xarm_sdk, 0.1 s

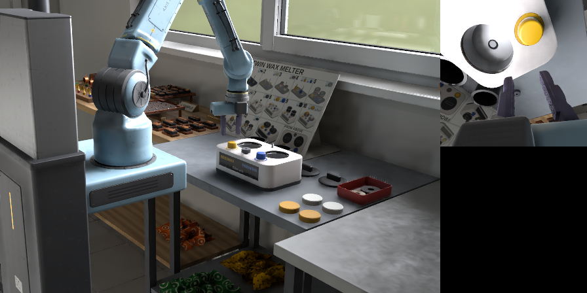R 453 19 117, 0 0 -100, -93 36 0, 35. Base. Camera -598 -1191 556, 61 74 -29, 78 -63 2
arm.set_servo_cartesian([453.1, 18.7, 117.5, -179.9, 0.1, -111.0])
arm.set_gripper_position(414)
base.move(0.0, 0.0, 0.0)

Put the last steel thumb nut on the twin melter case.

arm.set_servo_cartesian([470.1, 54.6, 106.5, -179.9, 0.2, -83.2])
arm.set_gripper_position(421)
